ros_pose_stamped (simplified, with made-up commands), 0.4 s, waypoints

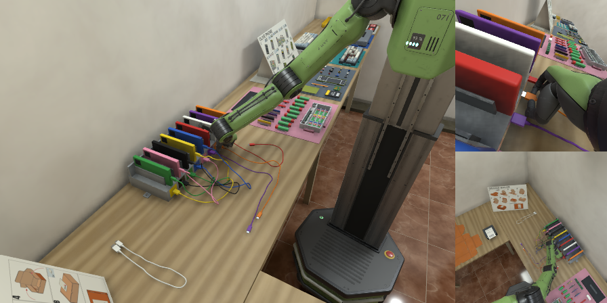R 331 -552 17, 7 -30 -95, -98 -17 -2, 3, tips 16 34 106, 18 58 108, 7 45 62, -10 44 55. Base. Camera 1043 116 789, -58 -52 -63, -65 76 -2
pose: {position: {x: 0.3307, y: -0.5521, z: 0.0166}, orientation: {x: 0.757, y: -0.636, z: 0.123, w: 0.092}}
gripper: {position: 0.0029}
thumb: {thumb_x: 0.0164, thumb_y: 0.0339, thumb_z: 0.1060}
index: {index_x: 0.0184, index_y: 0.0583, index_z: 0.1077}
middle: {middle_x: 0.0065, middle_y: 0.0453, middle_z: 0.0624}
ring: {ring_x: -0.0101, ring_y: 0.0436, ring_z: 0.0554}
base: {forward: 0.0000, left: 0.0000, turn_left: 0.000}

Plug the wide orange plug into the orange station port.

pose: {position: {x: 0.3316, y: -0.5563, z: 0.0164}, orientation: {x: 0.754, y: -0.639, z: 0.119, w: 0.090}}
gripper: {position: 0.0000}
thumb: {thumb_x: 0.0214, thumb_y: 0.0569, thumb_z: 0.0910}
index: {index_x: 0.0236, index_y: 0.0364, index_z: 0.0918}
middle: {middle_x: 0.0065, middle_y: 0.0453, middle_z: 0.0627}
ring: {ring_x: -0.0101, ring_y: 0.0432, ring_z: 0.0558}
base: {forward: -0.0001, left: 0.0000, turn_left: 0.000}
